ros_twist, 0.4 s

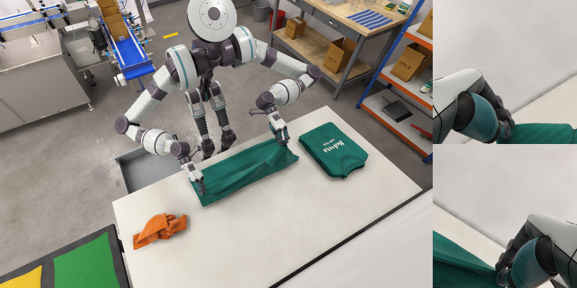R 645 -358 945, 53 -1 -85, 85 0 53, 0, tips 21 45 154, 30 61 155, 7 63 154. L 628 135 1037, 53 1 -85, -85 0 -53, 0, tips 20 -51 154, 31 -59 154, 5 -64 155. Base. Camera 1179 -477 2094, -54 23 -81, 44 89 -5

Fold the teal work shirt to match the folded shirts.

right_twist: {linear: {x: 0.005, y: 0.000, z: 0.000}, angular: {x: 0.00, y: 0.00, z: 0.00}}
right_gripper: {position: 0.000}
right_thumb: {thumb_x: 0.000, thumb_y: 0.000, thumb_z: 0.000}
right_index: {index_x: 0.000, index_y: 0.000, index_z: 0.000}
right_middle: {middle_x: 0.000, middle_y: 0.000, middle_z: 0.000}
left_twist: {linear: {x: 0.010, y: 0.000, z: 0.002}, angular: {x: 0.00, y: 0.00, z: 0.00}}
left_gripper: {position: 0.000}
left_thumb: {thumb_x: 0.000, thumb_y: 0.000, thumb_z: 0.000}
left_index: {index_x: 0.000, index_y: 0.000, index_z: 0.000}
left_middle: {middle_x: 0.000, middle_y: 0.000, middle_z: 0.000}
cmd_vel: {linear: {x: 0.000, y: 0.000}, angular: {z: 0.000}}
